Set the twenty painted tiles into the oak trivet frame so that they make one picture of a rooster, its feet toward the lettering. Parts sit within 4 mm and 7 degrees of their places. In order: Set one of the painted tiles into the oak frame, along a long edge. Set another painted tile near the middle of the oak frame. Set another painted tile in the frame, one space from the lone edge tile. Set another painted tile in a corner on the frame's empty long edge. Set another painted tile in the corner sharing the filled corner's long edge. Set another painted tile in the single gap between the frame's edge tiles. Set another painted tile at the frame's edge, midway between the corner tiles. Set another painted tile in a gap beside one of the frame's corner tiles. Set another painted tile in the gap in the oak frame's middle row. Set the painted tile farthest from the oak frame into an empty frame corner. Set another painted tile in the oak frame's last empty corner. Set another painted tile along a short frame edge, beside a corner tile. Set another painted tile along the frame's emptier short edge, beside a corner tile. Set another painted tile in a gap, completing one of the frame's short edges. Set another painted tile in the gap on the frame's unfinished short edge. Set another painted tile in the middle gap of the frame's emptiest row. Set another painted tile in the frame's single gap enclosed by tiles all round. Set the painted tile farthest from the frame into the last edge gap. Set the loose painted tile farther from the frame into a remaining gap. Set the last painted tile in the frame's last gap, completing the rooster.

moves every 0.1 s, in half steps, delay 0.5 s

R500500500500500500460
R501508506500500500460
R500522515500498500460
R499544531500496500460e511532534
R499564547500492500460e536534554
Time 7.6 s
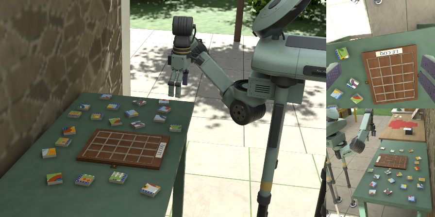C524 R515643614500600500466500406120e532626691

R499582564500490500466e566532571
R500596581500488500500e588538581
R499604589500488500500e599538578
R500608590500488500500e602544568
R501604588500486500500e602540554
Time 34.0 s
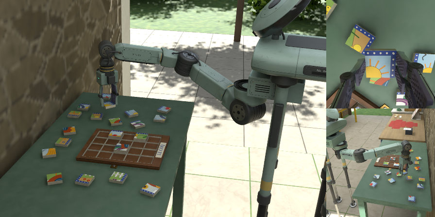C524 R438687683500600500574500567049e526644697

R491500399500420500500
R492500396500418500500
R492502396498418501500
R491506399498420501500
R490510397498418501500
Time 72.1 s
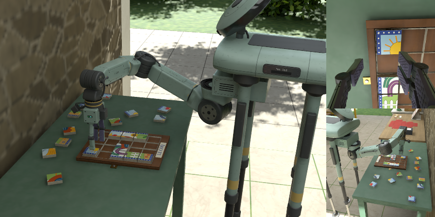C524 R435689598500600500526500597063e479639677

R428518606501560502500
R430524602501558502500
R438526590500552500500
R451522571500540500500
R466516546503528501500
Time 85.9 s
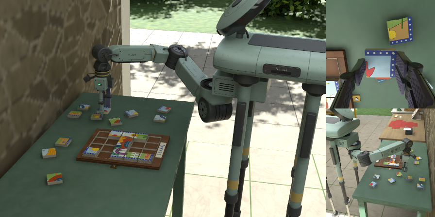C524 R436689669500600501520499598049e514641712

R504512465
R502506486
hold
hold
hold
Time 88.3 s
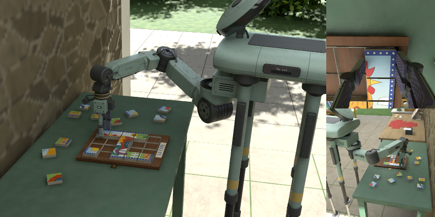C524 R438700642500600500518500598051e502642705

R500478504500500500506
R495470518
R491468533500496500500
R484472556500494500500e514504511
R478482576502492499500
R474494591500490500500
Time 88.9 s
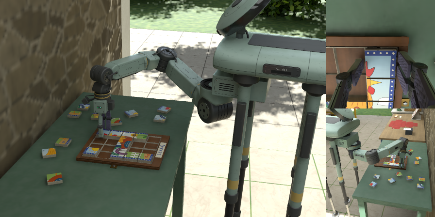C524 R438699642500600500518500598057e503641705

R471502599500490500500
R469510605500488500500
R469516605502488499500
R475520589502490499500
R480520571501494502500
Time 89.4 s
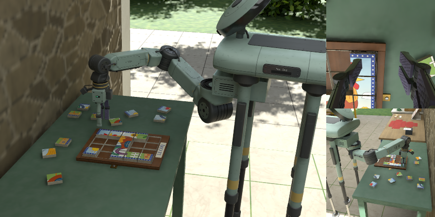C524 R434692656500600500513500599063e508642709

R485514549501496502500
R492510530
R496506511502498499500
hold
R500500500
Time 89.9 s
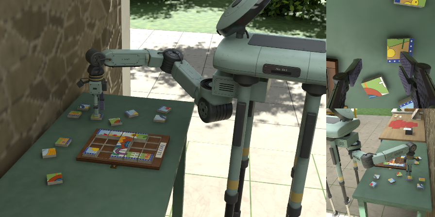C524 R427695682501600500503500600063e511647713

hold
R500500500
R500510500
R498518501
R498522501
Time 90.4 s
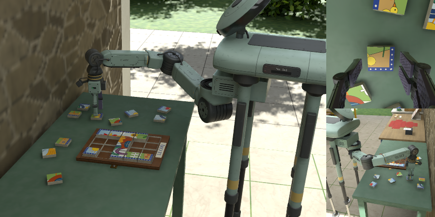C524 R425697688501600500501500600063e511648713

R499520498499500503480
R500514500
R500506500500500500500
R500502500
hold
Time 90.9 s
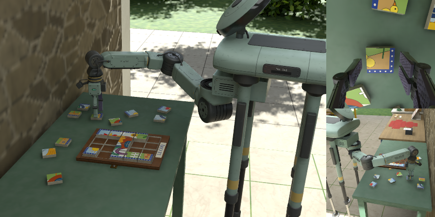C524 R425700688501600500501500600063e511650714

hold
hold
hold
R500500500500500500490
R500498500
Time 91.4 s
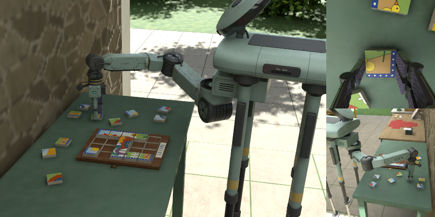C524 R425702688500600500501500600049e511651714

R502484499
R503466497
R513454490
R527450477500502500500
R546456461500504500500
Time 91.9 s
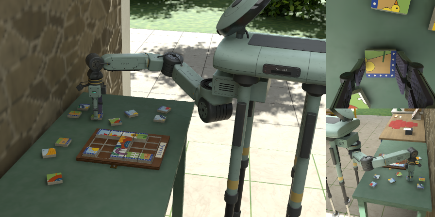C524 R425702688500600500501500600049e511651714

R563468449499504498500
R575480439499506498500
R583488431499506498500
R587496427499506498500e535490510
R586500428499506498500
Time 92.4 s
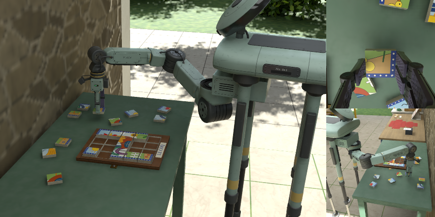C524 R431691683499600500503500600049e515644714

R587500427499508498500
R587500427499508498500
R587504427497506499500
R588508424497506499500
R586514428498506496500e494506501
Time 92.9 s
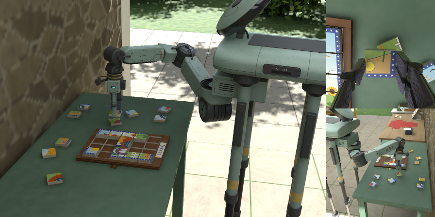C524 R453688664499600501508499600049e526640717

R584518429498506496500e477520502
R575522437497506499500e478510495
R560520448497506499500e483496492
R542516463e482502495
R525510478e481512498
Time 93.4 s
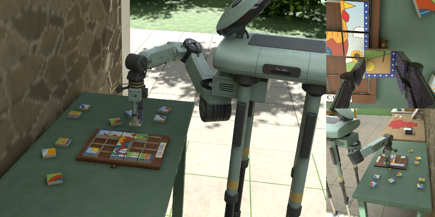C524 R477690644499600501515499599049e530636717

R511506491e488512499
Re496506500
hold
hold
R497508499
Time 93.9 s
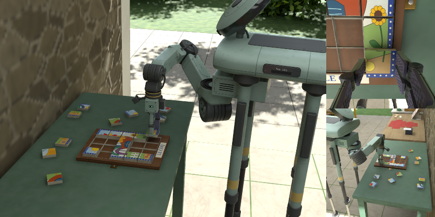C524 R491695632500600500519500598049e525637716

R499516498
R500520500
R500518500
R500512500
R500508500500500500510
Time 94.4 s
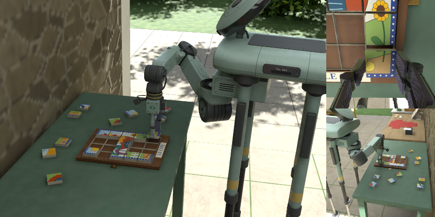C524 R491696632500600500519500598049e524638716

R500504500500500500508
hold
hold
hold
hold
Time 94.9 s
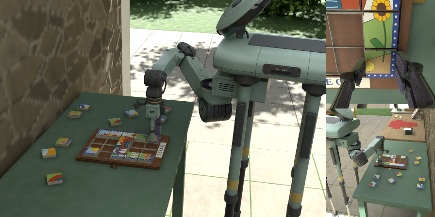C524 R491700632500600500518500598050e524639716

R498488501
R500476504500498500506
R500468520500492500500
R500466538500484500500
R499470564502472499500
R501478588502460499500e575544534
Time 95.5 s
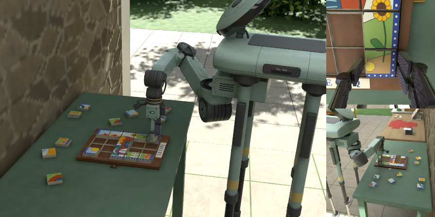C524 R491699632500600500518500598057e524639716

R502486605500452500500e614524527
R506492614500448500500e631510517
R511496620502446499500e636498504
R516500622503444501500e632492490
R519504619503444501500e618496483
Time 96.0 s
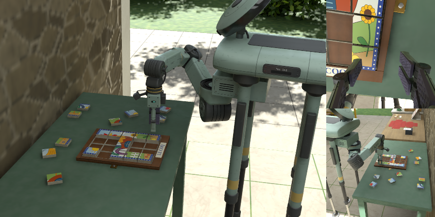C524 R491691645500600500497500600063e537646722

R521510618502444499500e603500479
R523518617502446499500e590502476
R528520613502448499500e578508478
R529522601503452501500e561510479
R525524583503460501500e548502480
